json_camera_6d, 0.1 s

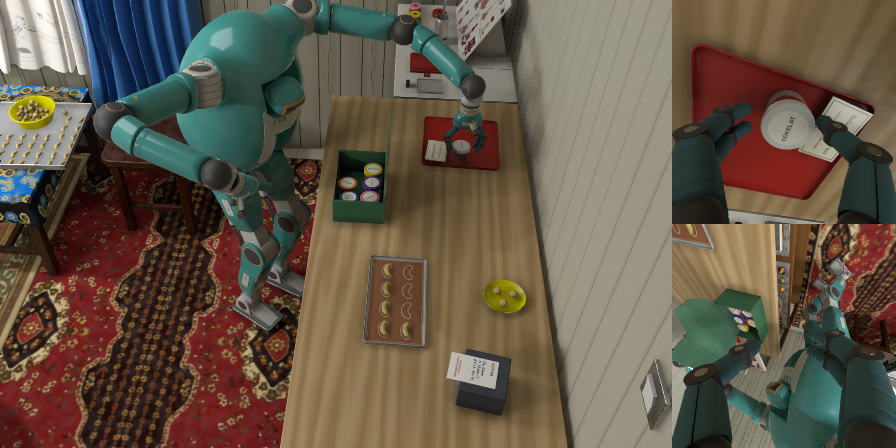R -200 -72 1919, 32 18 93, -93 23 27, 52, tips 0 -35 146, 12 34 147, -12 34 147. L 407 -246 2366, -1 69 72, -99 11 -11, 72, tips 0 45 146, 12 -44 147, -12 -44 147. Base. Camera 1573, 0 -70 -71
{"right": {"position": [-0.200, -0.072, 1.919], "rotation": [0.166, 0.957, -0.239, -0.934, 0.231, 0.274], "gripper": 0.052, "thumb": [0.000, -0.035, 0.146], "index": [0.012, 0.034, 0.147], "middle": [-0.012, 0.034, 0.147]}, "left": {"position": [0.407, -0.246, 2.366], "rotation": [0.152, 0.717, -0.681, -0.988, 0.105, -0.110], "gripper": 0.072, "thumb": [0.000, 0.045, 0.146], "index": [0.012, -0.044, 0.147], "middle": [-0.012, -0.044, 0.147]}, "base": [0.000, 0.000, 0.000]}

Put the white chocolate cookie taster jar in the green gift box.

{"right": {"position": [-0.200, -0.072, 1.919], "rotation": [0.166, 0.957, -0.238, -0.934, 0.231, 0.274], "gripper": 0.052, "thumb": [0.000, -0.035, 0.146], "index": [0.012, 0.034, 0.147], "middle": [-0.012, 0.034, 0.147]}, "left": {"position": [0.407, -0.246, 2.366], "rotation": [0.152, 0.716, -0.681, -0.988, 0.106, -0.109], "gripper": 0.068, "thumb": [0.000, 0.041, 0.146], "index": [0.012, -0.040, 0.147], "middle": [-0.012, -0.040, 0.147]}, "base": [0.000, 0.000, 0.000]}
